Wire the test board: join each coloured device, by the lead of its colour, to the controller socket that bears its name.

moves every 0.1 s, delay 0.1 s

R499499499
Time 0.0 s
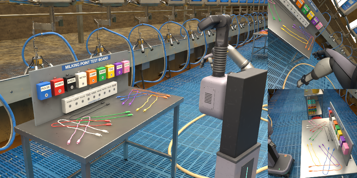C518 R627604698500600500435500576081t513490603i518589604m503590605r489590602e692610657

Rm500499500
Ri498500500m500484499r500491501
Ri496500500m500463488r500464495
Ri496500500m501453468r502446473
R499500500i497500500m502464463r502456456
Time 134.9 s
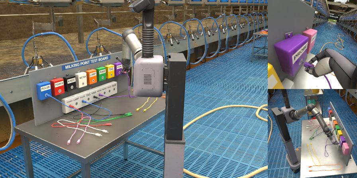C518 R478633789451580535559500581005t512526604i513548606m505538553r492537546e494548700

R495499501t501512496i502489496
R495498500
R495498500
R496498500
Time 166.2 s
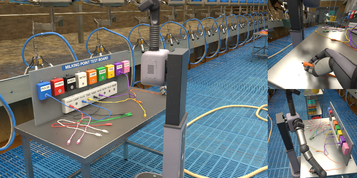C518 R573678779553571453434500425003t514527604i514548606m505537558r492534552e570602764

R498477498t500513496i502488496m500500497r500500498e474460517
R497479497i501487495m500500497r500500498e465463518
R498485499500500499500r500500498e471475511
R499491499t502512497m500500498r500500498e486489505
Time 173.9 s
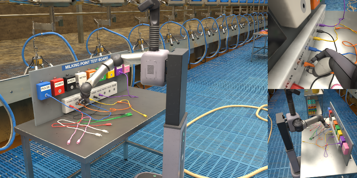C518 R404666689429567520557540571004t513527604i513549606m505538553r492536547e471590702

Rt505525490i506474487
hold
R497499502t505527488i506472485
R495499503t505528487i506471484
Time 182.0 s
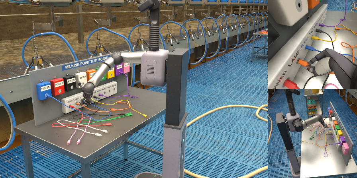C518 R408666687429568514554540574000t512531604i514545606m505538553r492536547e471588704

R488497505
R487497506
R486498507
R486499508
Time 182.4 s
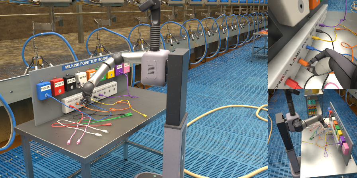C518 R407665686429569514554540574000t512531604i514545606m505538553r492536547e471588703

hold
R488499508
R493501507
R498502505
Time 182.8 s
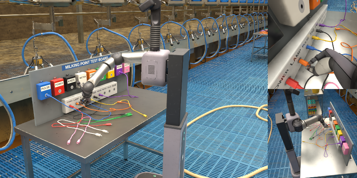C518 R407665686429569514554540574000t512531604i514545606m505538553r492536547e471588703

R499503505
hold
hold
hold
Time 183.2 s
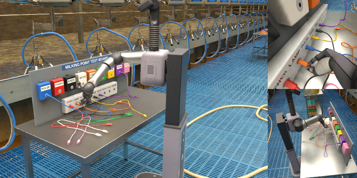C518 R408666687428568514554541574000t512531604i514545606m505538553r492536547e471588704

R493498503
R489497504
R487496505
R487497506
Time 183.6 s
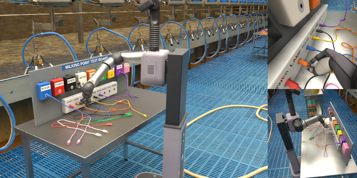C518 R407665687429569514554540574000t512531604i514546606m505538553r492536547e471588704

R487498506
R487498506
R487498507
R488499506
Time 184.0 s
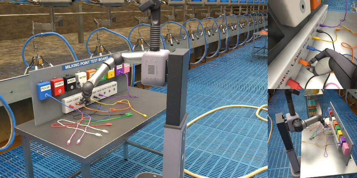C518 R407665687429569514554540574000t512532603i513547606m505538553r492536547e471588703

R494500505
R499502504
R500502503501500501500
hold
hold
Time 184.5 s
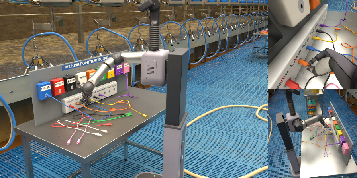C518 R407665687429568515554540574000t512532603i514546606m505538553r492536547e471588704

hold
R499500501t502514495i503482492
R500500500t501501499i501497498m500500502r500499503
Rt500485501i499515500m500499506r500498506
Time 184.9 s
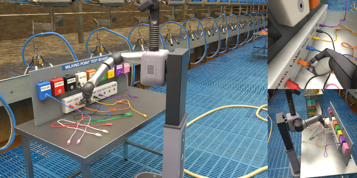C518 R407666687428568515554540574000t513530604i514546606m505537554r492535549e471588704

R501498499t499480501i498522500m500501506r500498506
R506494496t499481500i498524499m500500503r500499505
R512487491t500490500i499512499m500500502r500500503
R519475486i500503500m500499503
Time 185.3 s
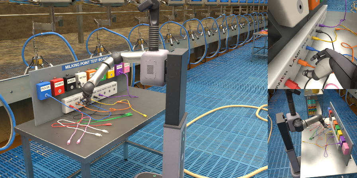C518 R410663686428568515554540574029t512511604i512569605m505537560r492534555e471586704

R523464483
R524454483
R522451485i500499500m500500501
R517456489
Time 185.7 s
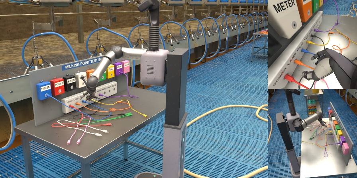C518 R417649680428568515553540574029t512511604i513568606m505537562r492534555e472574706

R512465492
R507479495
hold
hold
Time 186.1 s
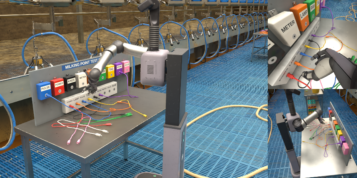C518 R420640678428568515554540574029t513511604i513567606m505537562r492534555e474568707

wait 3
R501500500
R501501501
hold
R501500500
hold
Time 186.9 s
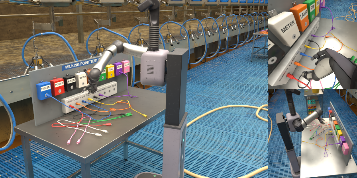C518 R420640679428568515554540574029t513511604i513567606m505537562r492534555e474568707

hold
B500504500
B500514500
B500527500
B501541500
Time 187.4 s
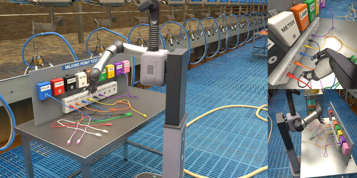C518 R419640676428568514554541574029t513511604i513567606m505537562r492534555e472568702

B501551500
B501558500
B501559500
B501557500
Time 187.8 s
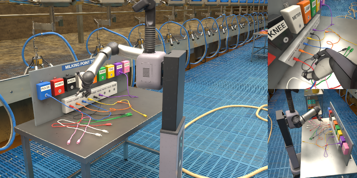C518 R410640653428568515554540574029t513511604i513567606m505537562r492534555e463568679

B500551500
B500543500
B501530500
B501516500
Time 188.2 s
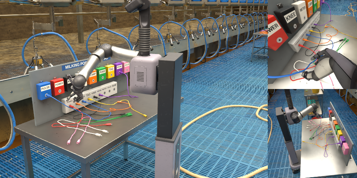C518 R402640633428568515554540574029t513511604i513567606m505537562r492534555e456568662

hold
hold
hold
hold
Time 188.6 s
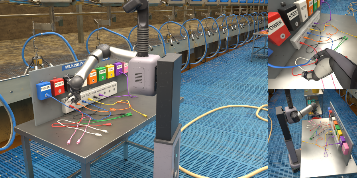C518 R402640632428568515554540574029t513511604i513567606m505537562r492534555e455568661

hold
hold
hold
hold
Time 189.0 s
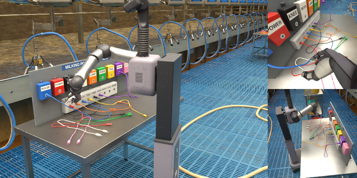C518 R402640632428568515554540574029t513511604i513567606m505537562r492534555e455568661

R506502510501499499500
R511506522502498499500
R518511538503497498500
R523514550503496497500
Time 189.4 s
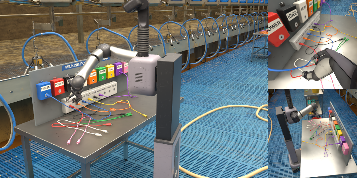C518 R404642636429569515553539576029t513511604i513567606m505537562r492534555e456567666

R528516559504495496500
R530517564504495496500
R531519566505495496500
R531519566505495496500
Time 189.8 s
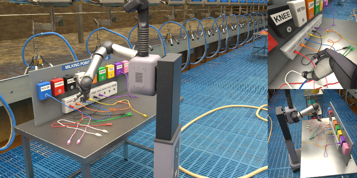C518 R415649661431571514549532581029t513511604i513567606m505537562r492534555e462564682

R532518565505495496500
R534516565505495496500
R537514564505494497500
R541511562506494497500
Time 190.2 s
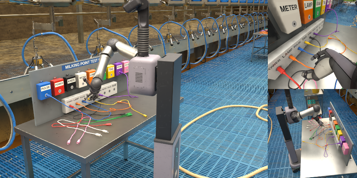C518 R425655682433573513545526585029t513511604i513567606m505537562r492534555e471562696

R546506559506494496500
R549502556506495496500
R553498553506495497500
R555495550506495497500
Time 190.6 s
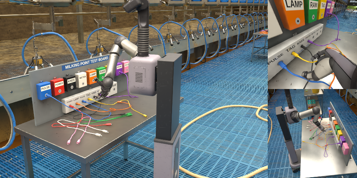C518 R444657706435575514539517591029t513511604i513567606m505537562r492534555e486558708

R557493548506495497500
R558493547506495497500
R558493547506495497500
R558496547506495497500
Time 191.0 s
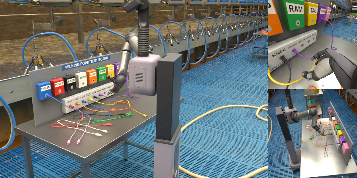C518 R462655722437576514533510594029t513511604i513567606m505537562r492534555e504552714

R556504546505495497500
R551516542505496497500
R533533529504497497500
R514545515503498498500
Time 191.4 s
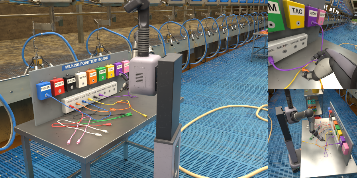C518 R482658738438577515528504596029t513511604i513567606m505537562r492534555e514555718

R499543506503498499500
R495533502e512540514
R496517500
R498507499
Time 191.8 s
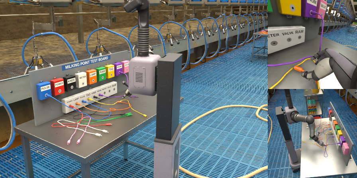C518 R482673740439578516525500597029t513511604i513567606m505537562r492534555e518569723

hold
hold
hold
hold
hold
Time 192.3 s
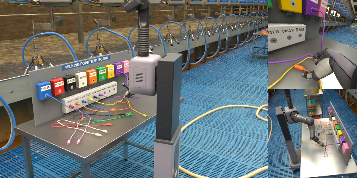C518 R482673740439577516525500597029t513511604i513567606m505537562r492534555e518570723

hold
R499498499
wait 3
R496502500500498499500t500504500i500496500
R491505501501497499500t500512500i500489500
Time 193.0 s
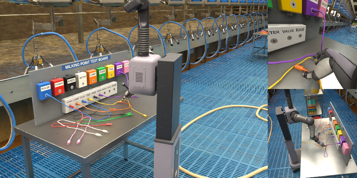C518 R482673740439578516525500597029t513511604i513567606m505537562r492534555e518570723

R487508501501496500500t500506499i500495499
R487508501500496500500t500501500i500497500
R487508501500496500500t500503500i500496500
R487508501500496500500t500503500
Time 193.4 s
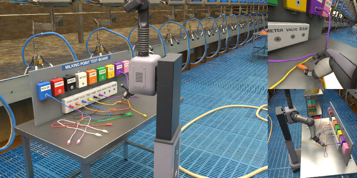C518 R478676741439578513521500598019t513517604i513561605m505537562r492534555e517573724

R490509500t500504500
R493510500t500503499i500496499
R496509500t501510498i502489497m500500498r500500498
R498507500t500501500i500497500m499500500r500500501
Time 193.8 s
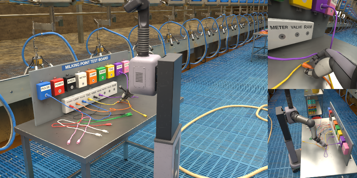C518 R474680741438578511518500598009t513523604i513553604m505537562r492534555e516577725

R499505499t501507499i501493498m500500499r500500499
R499504499t499497501i498507501m500500501r500500501
Ri499506501
Rt499496501i499507501
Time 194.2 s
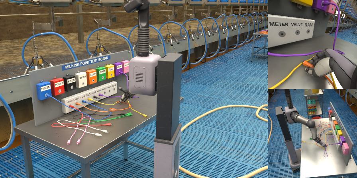C518 R474681741438578511518500598007t514526604i513553604m505537562r492534555e516579725

Rt498495501i499506501
Ri499506501
Rt498495501
Rt498501501i499500501
Rt499504501i500497501
Rt499504500i500496500
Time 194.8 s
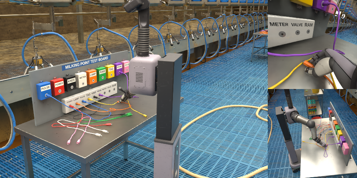C518 R474681741438577512518500598009t514524605i513555606m505537562r492534555e516579725

Rt499506500i501494500
Rt499507499i501493499
Rt498504500
Rt499510497i501490497m500500499r500500499
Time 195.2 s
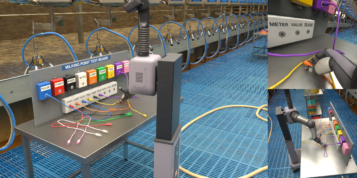C518 R474681741438577512518500598004t514528605i514552606m505537562r492534555e516579725

Rt500519492i502481492m500500497r500500498
Rt501526488i504475488
Rm500500497r500500497
Rt502525488i505475488m500500497
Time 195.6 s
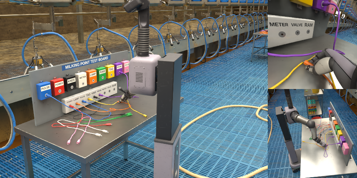C518 R474681742438577512518499598002t514530605i513551605m505537559r492534553e516579725

Rr500500498
R499501499m500500497r500500498
R500498499
R500494499m500500498r500500498
R500486499m500500498r500500498
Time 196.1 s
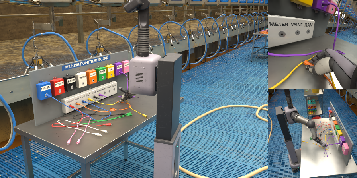C518 R474681742438578511518500598002t514530604i513551605m505537556r492534550e516578725

R500480499t500518493i503481492m500500498r500501498
R500477499t500512496i502488496m500500498r500501498
R500478499m500501498
R500484499r500501499
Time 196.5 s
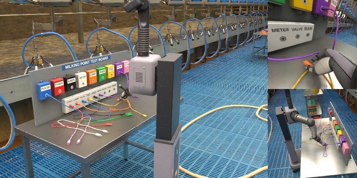C518 R474674742438578511518500598003t514529605i513551605m506537553r492535548e516571723

hold
hold
hold
R499488499500501500500
